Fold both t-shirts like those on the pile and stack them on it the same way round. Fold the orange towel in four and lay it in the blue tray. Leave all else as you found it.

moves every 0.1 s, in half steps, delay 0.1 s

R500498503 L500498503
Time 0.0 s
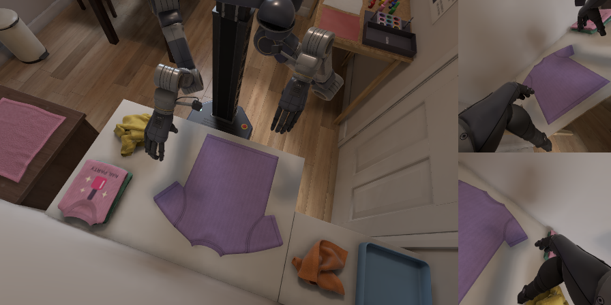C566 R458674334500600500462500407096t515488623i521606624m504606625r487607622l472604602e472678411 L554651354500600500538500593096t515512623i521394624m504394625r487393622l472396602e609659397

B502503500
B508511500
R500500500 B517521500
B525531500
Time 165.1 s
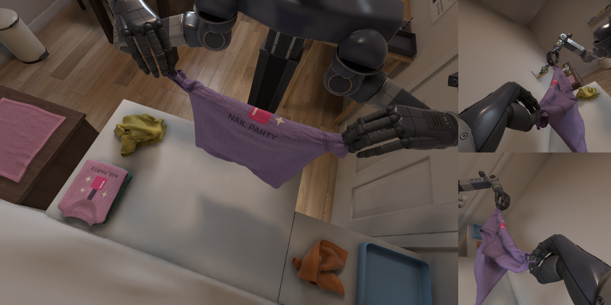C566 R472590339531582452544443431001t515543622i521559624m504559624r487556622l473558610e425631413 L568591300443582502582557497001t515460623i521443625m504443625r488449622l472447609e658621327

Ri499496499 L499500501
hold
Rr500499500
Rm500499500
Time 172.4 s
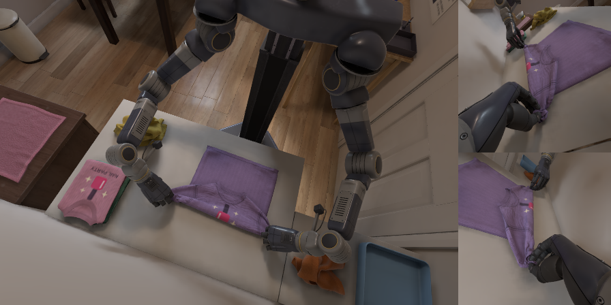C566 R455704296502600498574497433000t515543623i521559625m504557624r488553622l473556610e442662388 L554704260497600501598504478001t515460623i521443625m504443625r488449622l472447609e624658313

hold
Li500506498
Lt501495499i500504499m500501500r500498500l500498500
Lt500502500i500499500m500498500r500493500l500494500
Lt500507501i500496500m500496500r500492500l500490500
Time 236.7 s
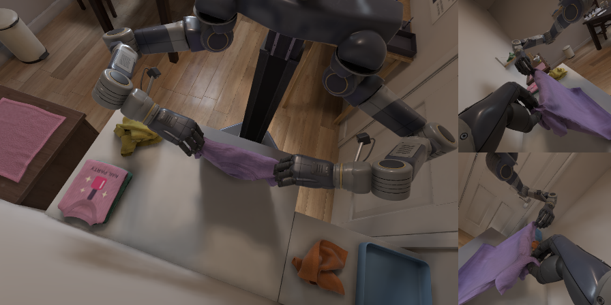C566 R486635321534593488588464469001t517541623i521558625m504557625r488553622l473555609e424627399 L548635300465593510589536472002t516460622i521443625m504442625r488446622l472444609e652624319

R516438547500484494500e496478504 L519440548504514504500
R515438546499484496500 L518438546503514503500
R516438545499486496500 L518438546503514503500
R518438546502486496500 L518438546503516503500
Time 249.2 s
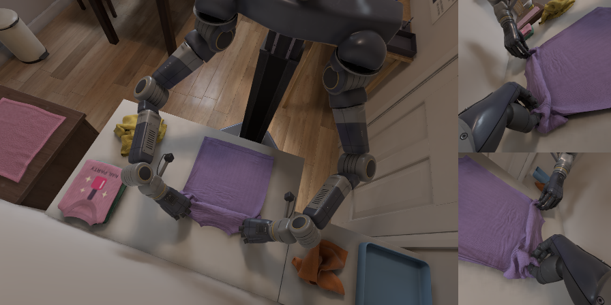C566 R470704284502600499585498447001t516541623i521558625m504557624r488553622l473555609e444654372 L534704264498600500600502491002t515460622i521443624m504443624r488446622l472444609e617659311

R488496463 L489496461500496503500
R488498463499504499500 L488498463500496503500
R489500461497504497500 L488498463498496504500
R486500461497504497500 L489500461498496504500
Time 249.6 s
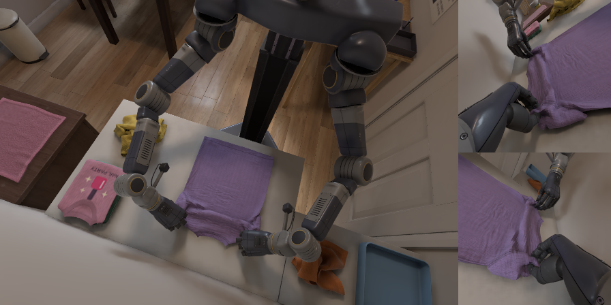C566 R467704275504600497584495445001t516541623i521558625m504557624r488553622l473555609e447650364 L531704255495600500600505494002t515460622i521443624m504443624r488446622l472444609e611656307

R486500461497504497500 L489500461498496504500
R490500471 L490502471500498503500
hold
R500498500 L499498501
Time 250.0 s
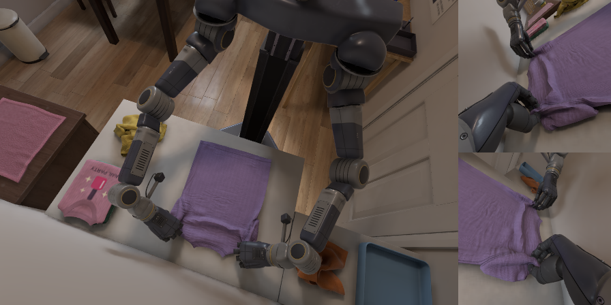C566 R465704268506600497583493444001t516541623i521558625m504557624r488553622l473555609e451647357 L529705249493600500600507496002t515460622i521443624m504443624r488446622l472444609e606654304

hold
hold
hold
R497504506 L504504502
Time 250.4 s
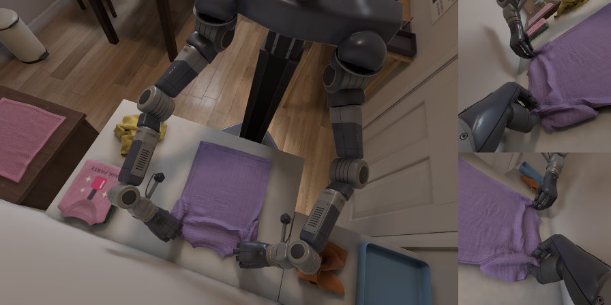C566 R465704268505600496583493444001t516541623i521558625m504557624r488553622l473555609e451647357 L529704249493600500600507496002t515460622i521443624m504443624r488446622l472444609e606654304

R494508508t500503499i499497499m499500500r500502500l499502500 L507508502t501498500i500501500m499500500r500498500l500498500
R492506510t499493501i500504500m500506501r500508500l499509500 L510508502t500507502i500495501m500495501r500492500l499492501
R492504510t499491501l500506500 L511504501t500509502i500494501m500494501l499491500
R490502509t499482501i500513500m500512500r500511499l500510500 L514500501t500517501i500486500m500488500r500490499l500489500
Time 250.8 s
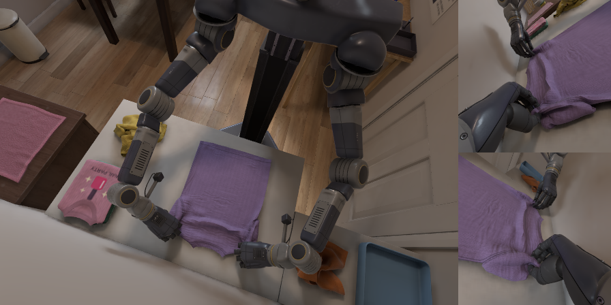C566 R463706270505600496583493444010t515536624i521561625m504561625r488559622l472561609e451648358 L531706249493600500600507496012t515465624i521439625m504438625r488440622l472438610e607655305

R490500509t500493501i500505500m500503500r500506500l500505500 L514498501t500506500i500496500m500497500r500495500l501496500
R491498511t500489500i500509500m500508500r500510500l500512500 L513498502t500509500i500492500m500492500r500490500l501490500
R490498512t500494500i500503500m500503500r500506500l500507500e493494504 L513498502t500503500i500498500m500497500r500494500l500495500e507494499
R490500512t500485500i500510500m500511500r500511500l500512500 L515498502t500511500i500490500m500489500r500489500l500488500
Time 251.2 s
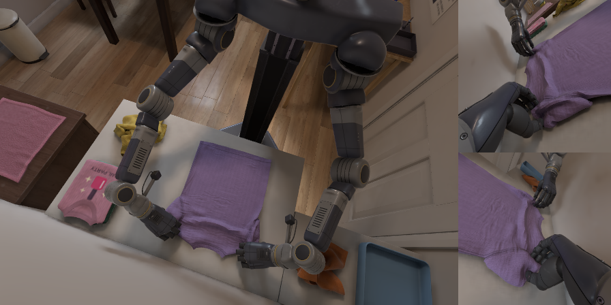C566 R461706271505600496583493444032t515523624i521571625m504570625r488570621l472573609e449648360 L533706249493600500600507496032t515476624i521429625m504430625r488430621l472427609e609655306

R488498511t500491500i500503500m500503500r500504500l500503500 L515498502t500503500i500498500m500497500r500496500l500497500
R490498509t500485499i500509500m500510500r500510500l500509500 L515500502t500510500i500491500m500491500r500490500l500491500
R490494509t500483499i500511500m500511500r500512500l501508500 L514494501t500511500i500489500m500489500r500488500l500489500
R490468509t500484499 L514466501
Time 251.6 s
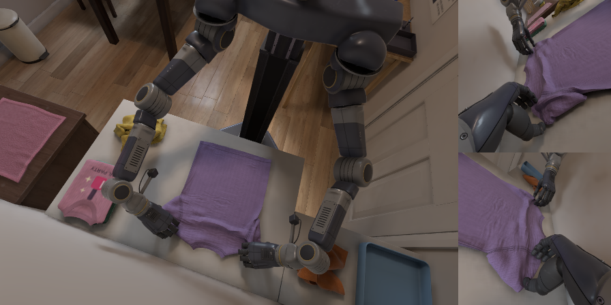C566 R459706273505600496583494444059t515507624i521581625m504581625r488582622l473583610e448648361 L537706248493600500600507496053t515487624i521419626m504419625r488418622l472415610e611655306

R489438515499502499500t500493499i500502500m500502500r500502500l500503500 L515438502500498500500t500501500i500499500m500499500r500499500l500500499
R490432531499506499500t500505501i500496500m500497500r500492500l499494500 L529434511500492500500t500499500i500502500m500501500r500502500l500503500
R489442545500510500500t500514501i500493500m500495500 L541442522500486500500t500496500i500504500m500504500r500504500e552496515
R491448552500514500500t500508501i500497500m500497500r500498500l500499499e463502558 L547448525500482500500t500496500i500501500m500501500r500503500l500502500
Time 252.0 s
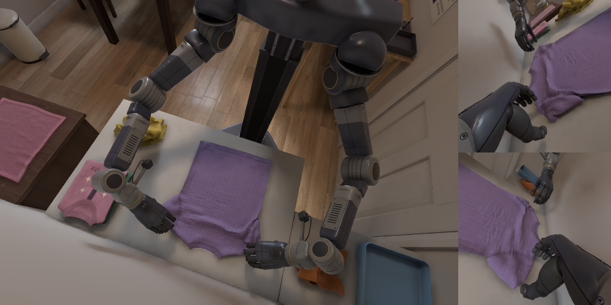C566 R456693278506600496580493441061t515506624i521581625m504582625r488579622l472580610e441647369 L543693250493600499600507501057t515489624i521417626m504417625r488417622l472415609e620653308

R491452549500514500500t500504500 L544452522500482500500t500491500i500502500m500501500
R494470532 L526470514t500499500m500501500
Rt500505500i500498500m500498500 L508490506t500502500m500502500
Rt500504500i499500500m500499500
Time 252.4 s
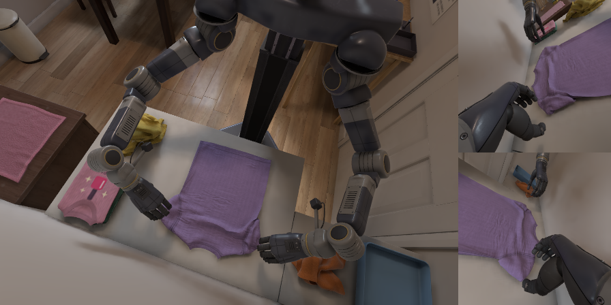C566 R454686285505600495576493436054t515511624i521580625m504580625r488580622l473583609e437648378 L549687253493600499599507510051t515485624i521419626m504419625r488419622l472417609e626654311

Rt500504500i500499500
Rt500501500i500501500m500501500 L500498508t500504500i500498500m500497500r500497500l500497500
R500498500 L493494539500504500500m500497500
R499500499501502501500 L484494571500508500500t500504500i500496500m500496500r500497500l500497500
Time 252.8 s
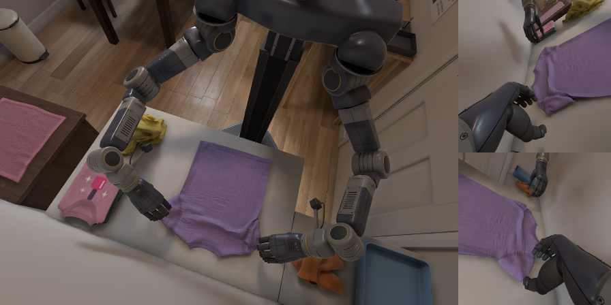C566 R454687285505600495576493436051t515514624i521580625m504580625r488580622l473583609e437647377 L548686256493600499599507508056t515489624i521418626m504417625r488417622l472414609e627655312

R499502496 L479496587500512500500t500504500i500496500m500496500r500496500l500497500
R497504494 L479496590501512499500i500496500l500497500e513516520
R495504494 L479496587501512499500t500505500i500495500m500496500r500495500l500496499
R496502496501502501500l500499500 L478496585501512499500
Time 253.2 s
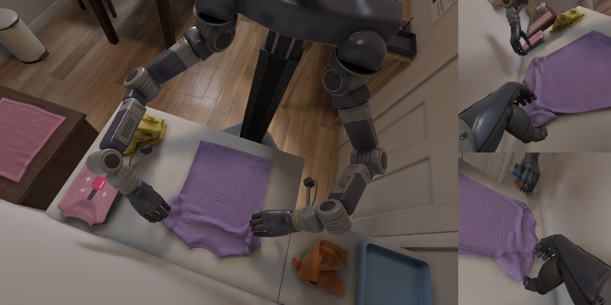C566 R453688283505600496576494435051t515514624i521580625m504580625r488580622l473583609e437647376 L543686275494600500600506500065t515493624i521413626m504413625r488412622l472410609e630659318

R497502494 L476498587500512497500t500506500i500495500m500494500r500495500l500496498
R497504494 L475500588500512500500t500504500m500496500
R499504496 L473500587500512500500t500505500i500495500m500494500r500495500l500495498e497512511
R497502497500502500500 L474500584500512497500t500504500r500496500
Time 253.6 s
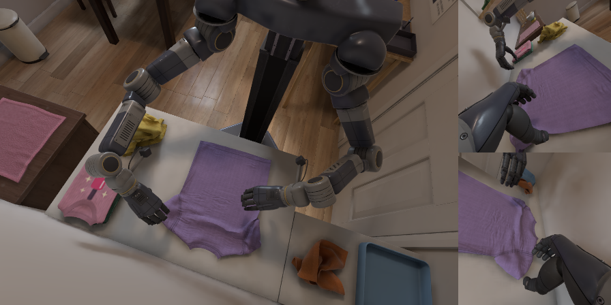C566 R453689282504600497575495434051t515514624i521580625m504580625r488580622l473582609e438646374 L537686294494600500599505491077t515499624i521407626m504407625r487407622l473408608e630663321

R496502496501502501500 L472504585500510497500t500505500i500496500m500496500r500495500l499494497
R497504494t500501500i500499500m500499500 L469510585501508499500t500504500i500496500m500496500r500496500l500496498
R499504496 L469514582501508499500t500503500i500496500r500497500
R499502496499502501500 L468518581499510499500t500504500i500496500m500496500r500496500l500495497
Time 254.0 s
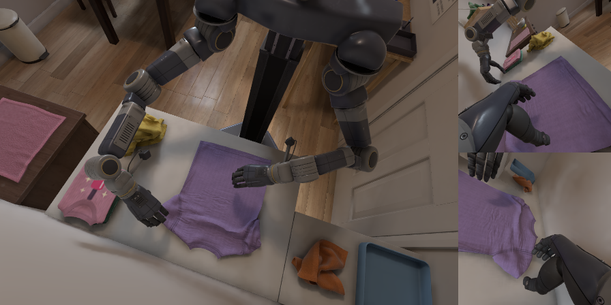C566 R452690280504600498575496434050t515514624i521579625m504580625r488580622l473582609e439646372 L530688312496600501599504484088t515505624i521401626m504402625r487401622l473403606e626666323

R497502494500502503500 L468522581499510499500
R496502496 L470528579500508497500t500504499i500497499m500496500r500496500l499494497e476516503
L472534577500508497500m500497500r500497500e476516503
L474540572499510499500m500497500r500497500
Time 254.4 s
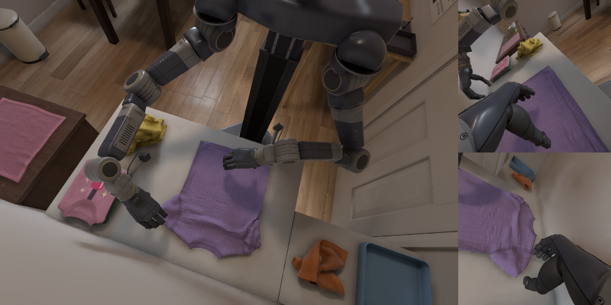C566 R451690279502600498574497433050t515515624i521579625m504579625r488580622l473582609e439645371 L523694329499600500597501477096t514509624i522397625m504397626r487396622l472399604e621670324

L480554561i499499500
R501498501 L485562549500504500500
L493546528
L500524508
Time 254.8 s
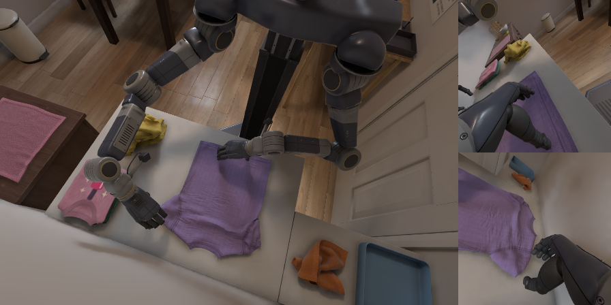C566 R451690279502600498574497433050t515515624i521579625m504579625r488580622l473582609e439645371 L520705339499600500596501473096t515510623i521396625m504396626r487395622l472398603e619675329

L503512500
L501508501
L505504512
L508500520
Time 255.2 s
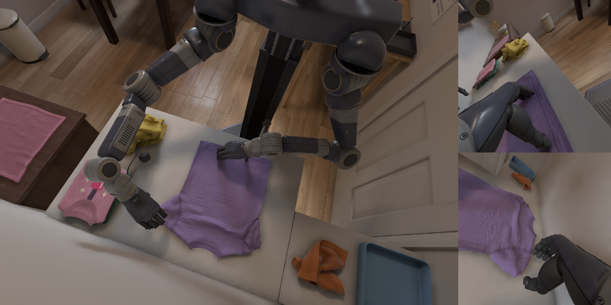C566 R451690279502600498574497433050t515515624i521579625m504579625r488580622l473582609e439645371 L520707340499600500596501473096t514510623i521396625m503395625r487395622l472398603e620675330

L509500524t501500500m501500500
L509500527
L509500527
L510500526
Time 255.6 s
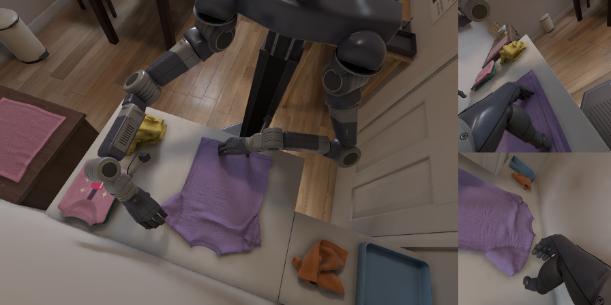C566 R451690279502600498574497433050t515515624i521579625m504579625r488580622l473582609e439645371 L521707345499600500596501474096t515510623i521396625m504395625r487395622l472398603e621676332

L510500526t501500500
L509498524t501499500m501502500r500501500
L504482516
L501462504500498497500t500497501i500503500m500504500r500503500l500502501
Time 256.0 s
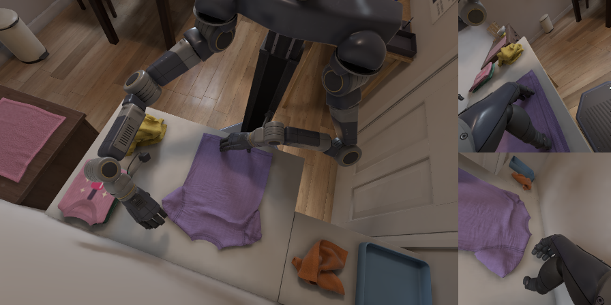C566 R451690279502600498574497433050t515515624i521579625m504579625r488580622l473582609e439645371 L523706349499600500596501474096t515510623i521396625m505397625r487396622l472398603e622676333

L494454497i500501500r500503500
L486454491499498496500t500496501i500503500m499504500r500503500l500503501
L478462485497496494500t500494501i500502501m500501500r500506500l500503501
L473468482497496494500t500490501i500504501m500501500
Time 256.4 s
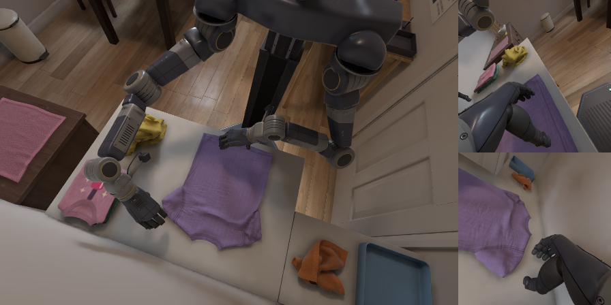C566 R451690279502600498574497433050t515515624i521579625m504579625r488580622l473582609e439645371 L520696347502600499597497476090t515505625i520400626m504401625r487400622l473404607e612677330

L468476477499496496500t499500500i500501500l499498499
L466482477499496496500t500498500i500502500m500503500r500502500l499498499
L464488476t500500499i501501499m500504500
L466492474499498499500i501503499m500504500
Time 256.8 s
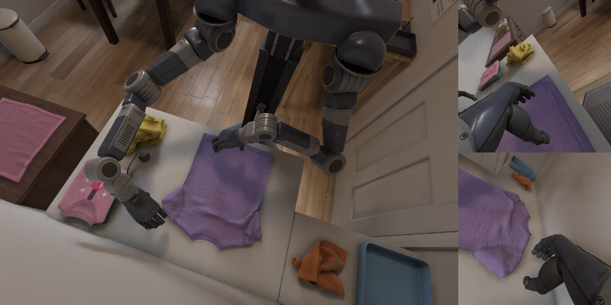C566 R451690279502600498574497433050t515515624i521579625m504579625r488580622l473582609e439645371 L512692342506600499597494478082t515501625i521403626m504403625r487404622l473407608e602674322

L480496483t500501500i500499500m500501500l499497499
Lt500494500i500503500m500503500
L501498501500500500500t500499500i500502500m500501500
Lt500501500
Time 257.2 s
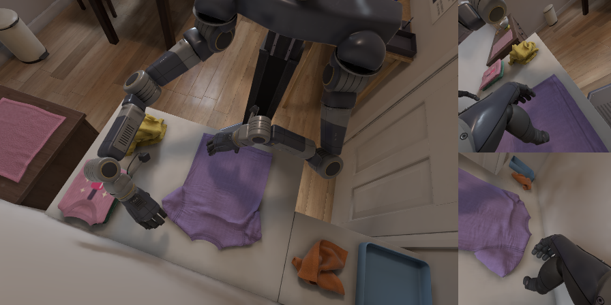C566 R451690279502600498574497433050t515515624i521579625m504579625r488580622l473582609e439645371 L510692340507600499597493479076t515497625i521406625m504406625r487405622l472405607e599673319

hold
R503502503500502500500t500501500r500499500l500499500
R512510510501508501500m500499500
R522518521501514501500r500498500l500499500
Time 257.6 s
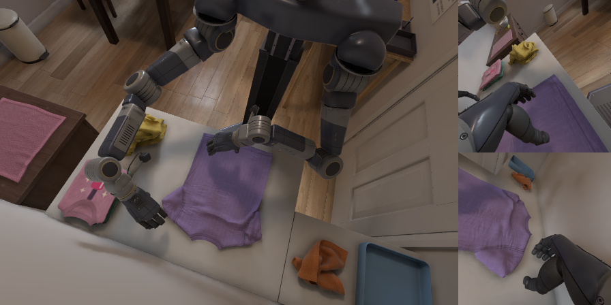C566 R452691280502600498572497431049t515515624i521579625m504579625r488580622l473581609e439647373 L509692339507600499597493479080t515501625i521406625m504406625r487405622l472404607e599672319

R523526522503516503500t500505500i500497500m500498500
R522532518503516503500t500501500i500498500l500499500e499518525
R518534514501516501500t500504500i500498500r500499500
R514536509501514501500t500499500i500500501
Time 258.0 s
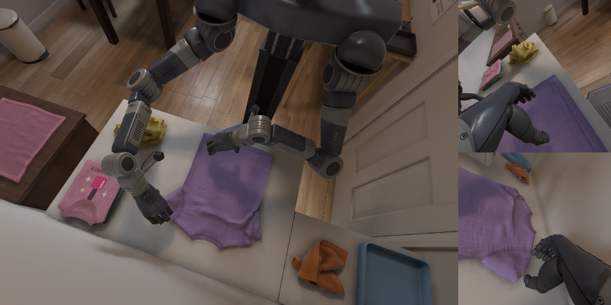C566 R456698284500600499563499423044t515518624i521577625m504577625r488578622l473580609e438652379 L510692340507600499597493479080t515501625i521406625m504406625r487405622l472404607e599672319

R510538508501512501500i500501500
R507538505500508500500i500501500
R504530504t500499500
R501520501
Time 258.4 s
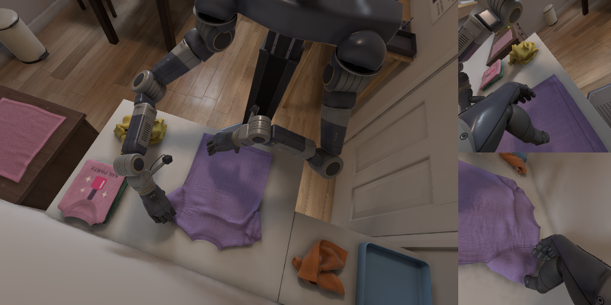C566 R457706285500600500559500419046t515517624i521578626m504577625r488578622l473580609e440656381 L510692340507600499597493479080t515501625i521406625m504406625r487405622l472404607e599672319

R501510501i500499500
hold
hold
hold
R503504500t500502500i500498500m500498500r500498500l500498500 L497498500t500501500i500501500r500501500
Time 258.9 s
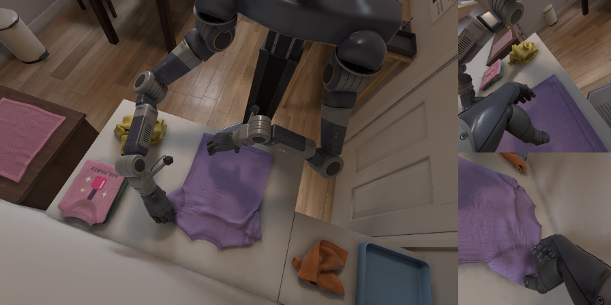C566 R457707285500600500558500419046t515516624i521577626m504577625r488578622l473580609e441656381 L510692340507600499597493479080t515501625i521406625m504406625r487405622l472404607e599672320

R504504499t500504500i500497500m500499500r500494500l500493500 L492496500r500502500l500501500
R503504497t500509499i500495499m500498499r500494500 L489496499499500499500t500496500i500503500m500502500
R503504497t501513498i500494499m500497499r500495500l500495500 L490496498t500498500i500501500l500501500
R504504499i500494499m500497500 L490498498t500497500i500502500
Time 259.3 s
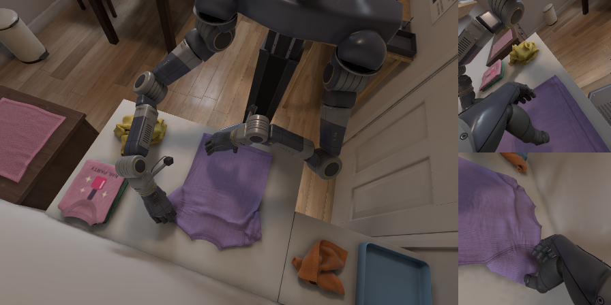C566 R458707284500600500559500419035t515523623i521573625m504574624r488572622l473574609e441656380 L507691339508600498597492479076t515499625i521408625m504407625r487406622l472406607e596671318

R504502499t501508499m500497500r500497500l500498500 L490498498t500499500i500501500r500501500
R504502499t500505499i500496499m500497500r500497500l500497500 L489496499i500500501l500500501
R504502499t500504500i500496500m500497500r500497500l500496500 L489496499499500499500t500501500i500501500r500502500l500501501
R504502499t500504500i500496500m500497500r500497500 L489496499t500500499i500501500m500501500r500501500l501503501
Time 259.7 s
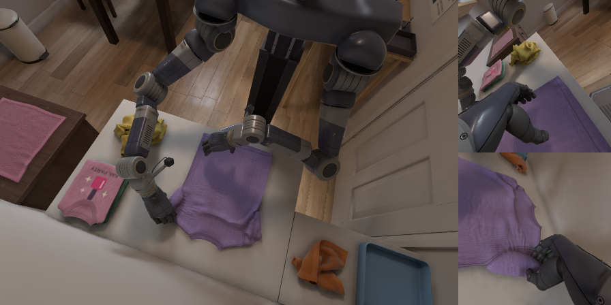C566 R458707283500600500559500419023t516531622i521568624m504570624r488568622l473570609e441656380 L505691339508600498597492479075t515498625i521409626m504408625r488407622l472406607e594670316

R504500499l500497500 L490496498t500499500m500502500r500501500l500501501
R504502499t500504499i500496499m500497500r500497500l500497500 L490498498501500499500t500496500
R504502499m500497500r500497500l500497500 L489498497t500498500m499500500r500501500
R504500499t500503500i500497500 L487498498t500499500m500501500l500501500
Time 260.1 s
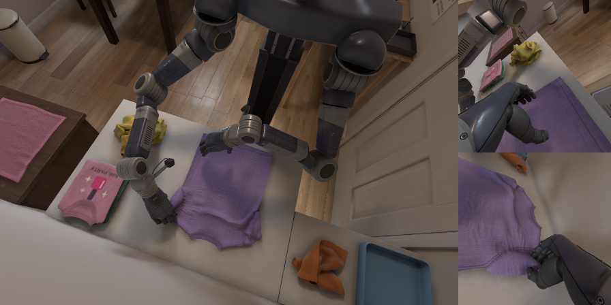C566 R459707283500600500559500419016t516535622i521564624m504566624r488564622l473566609e441656379 L502690338509600498597491479071t515496624i521409626m504409625r488408622l472407608e591668315

R504500499r500498500l500498500 L489498499r500501500
R504500499t500503500i500497500m500498500r500498500 L489498499499500499500i500501500r500501500l500501501
R504500499t500503499i500497500m500498500r500498500l500498500 L489498499i500499500r500501500
R503502497t500504499i500497500m500498500r500498500l500497500 L487500498i500501500m500501500l500502501
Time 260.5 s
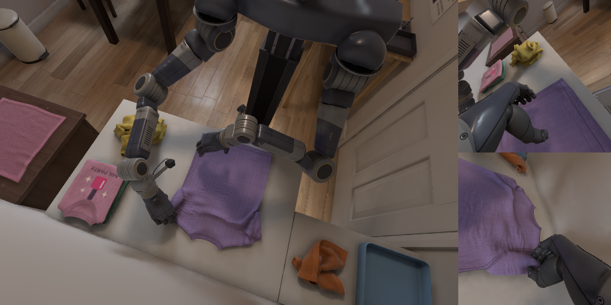C566 R459707282500600500559500419011t516536622i521562624m504564624r488562622l473564609e442656379 L499690337510599498597489479071t515496624i521410626m504410625r488409622l472408608e587667314

R503500497m500498500r500498500 L487500498l500501500
R504500499i500498499r500498500 L489500497499500499500
R504502499t500503499m500498500l499499500 L489498497i500499500r500501500
R506500497i500498500r500499500 L489498499499500499500t500499500i500501500l501501501
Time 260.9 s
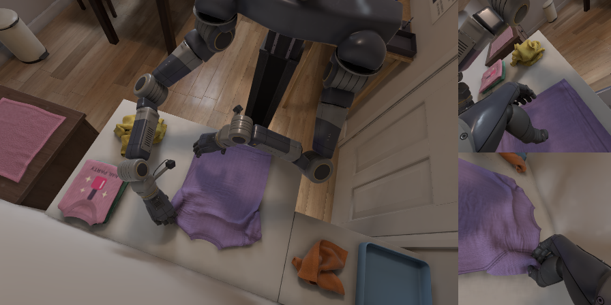C566 R459707281500600500559500419007t516538622i521559624m504562624r488560622l473562609e442656378 L496690337511599497597489479070t515496624i521410626m504411625r488410622l472409608e584665313

R506500497l500499500 L489500499
Rr500499500 L489500499l500501501
Rt500503500l500499500 L487500498500500497500l499499500
Ri500499500r500499500 L487500498m500501500
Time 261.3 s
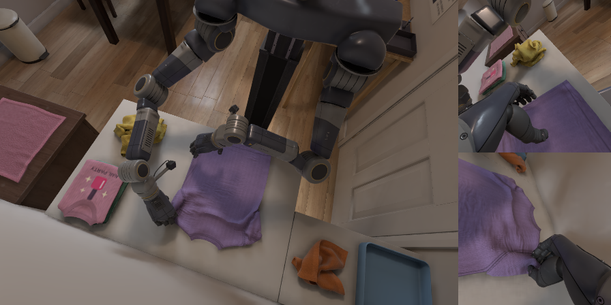C566 R460707281500600500559500419006t516538622i521558624m504561624r488559622l473561609e442656377 L493690336513599497597487479069t515495624i521411626m504411625r488410622l473410609e581664312

R501498501t500504499m500499500r500499500l500499500 L487500498
R506488500503490503500i500498499m500498500r500498500l500498500 L490500498500502500500
R509476498505478506500t500504499i500497499 L490500498499502499500t500499500r500501500
R512468495505474506500 L489500497i500501500
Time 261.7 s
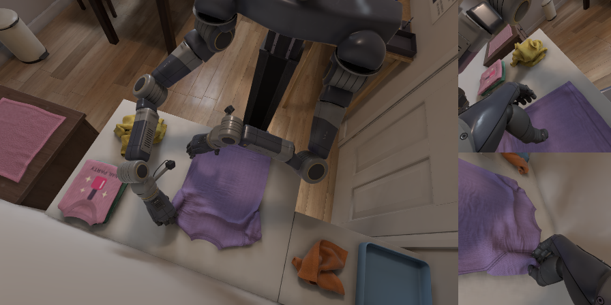C566 R460705281498600502565503424005t516539622i521558624m504560624r488557622l472559609e442653375 L490690335514599497596486478069t515495624i521411626m504411625r488411622l472409609e578662312

R514466495507476505500 L489500497499500499500
R517468495508478506500t500504499m500499500e502462463 L489500499
R519470497507480507500 L489498499t500499500l500501500
R521472497505482509500i500496499m500498500r500499500l500499500 L489500499500500500500m500501500
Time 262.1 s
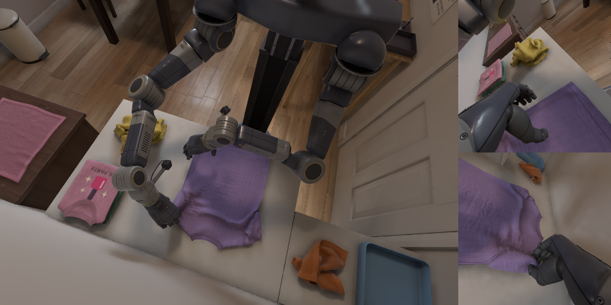C566 R463698280493600506577509436004t517540622i521559624m504559624r488556622l472558609e442646367 L487691335515599496596485478067t515494624i521412626m504411625r488411622l472410609e575661311

R523474495505482509500 L489500499500500497500
R524476494508480509500 L490500498
R529476493508480509500t500505499 L489500499t500499500r500501500
R531480493507480510500 L489502499t499500500i500501500
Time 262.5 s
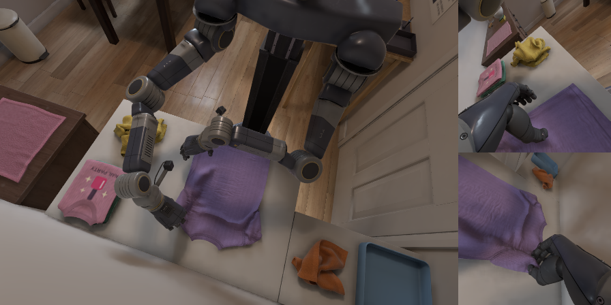C566 R468693278485598509584518449003t517540622i521558624m504558624r488556622l472557609e445641360 L484691334516599496596483478066t515494624i521412626m504412625r488411622l472410609e572659311

R527484494505482509500r500499500l500499500 L490500498499502499500t499500500
R519490497503488506500i499495499m500498499 L494500500t500501500
Rt499505498 L499498501
Rr500499500l500499500
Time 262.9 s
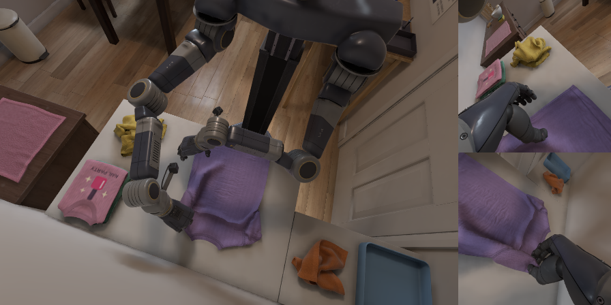C566 R472691277480597510587523457003t517540623i521558625m504558624r488555622l473557609e447638356 L483691334517598496596482477066t515494624i521413625m504412625r488412622l472410609e570658311

Rt500506498m500498500
R501498501t500506498
hold
Ri500495498
Rr500499500l500499500 L503498500
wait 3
L488500478499498499500t500499500
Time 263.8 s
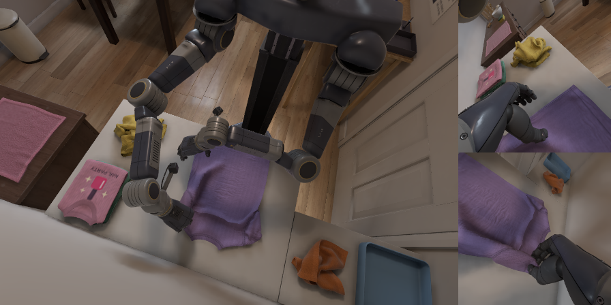C566 R472691277480597510587523457003t516540623i521558625m504557625r488553622l473555609e447638356 L483691334517598496596482477067t515494624i521413625m504412625r488412622l472410609e571658311

L475502455499496496500r500501500l500501500
L470504446500494494500t500494500i500502500m500501500
L473508446499494493500t500499500i500499500m499500500e475472493
L478514447497496494500i500501500m500501500e478476493
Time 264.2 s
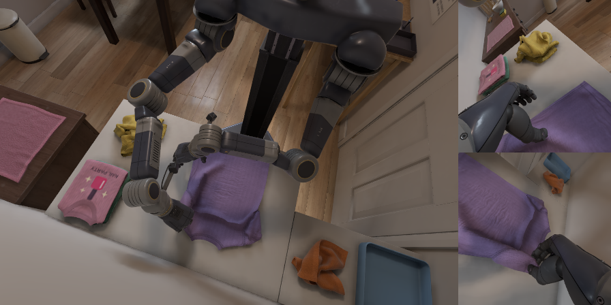C566 R472691277480597510587523457003t516540623i521558625m504557625r488553622l473555609e447638356 L478692324521598496596479480063t515491624i521414625m504413625r488413622l472411609e565653310

L482522451497496497500e483486499
L492536459499498499500i500501500
L503546468t500498500i500503500m500504500r500503500l500503500
L514544477t500496500i500502500m500501500
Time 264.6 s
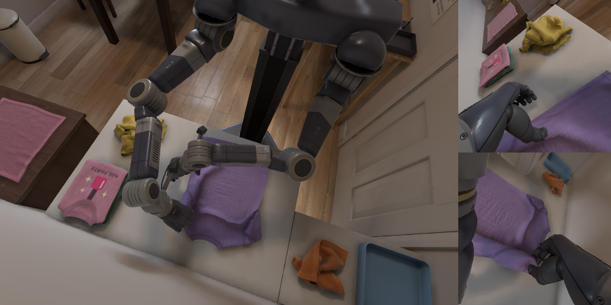C566 R472691277480597510587523457003t516540623i521558625m504557625r488553622l473555609e447638356 L475698314524597496595476482063t515492624i521414625m504413625r488413622l472411609e564653311

L522534483t500497500i500502500m500503500l500503500
L526518490t500497500i500502500m500501500r500506500l500505500
L524506494t500493500i500504500m500503500
L523500495t500499500i500501500m500501500l500503500
